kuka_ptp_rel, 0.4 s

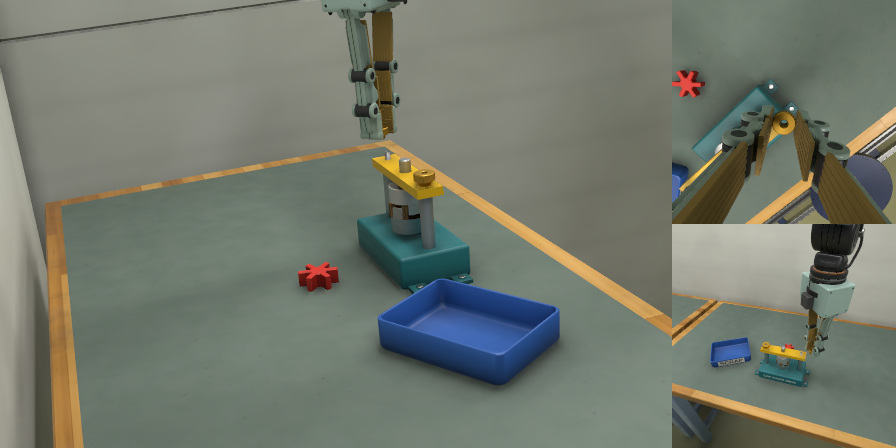R joints 13 35 102 1 43 -143, 776 -176 182, 0 1 -100, -77 -63 -1, 26. Torso joints 153. Camera 1197 1045 510, -25 -90 -35, -95 30 -10

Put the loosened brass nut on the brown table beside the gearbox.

PTP_REL {A1 2.22, A2 2.33, A3 0.40, A4 -0.05, A5 -2.72, A6 33.36}
GRIP(17.5)
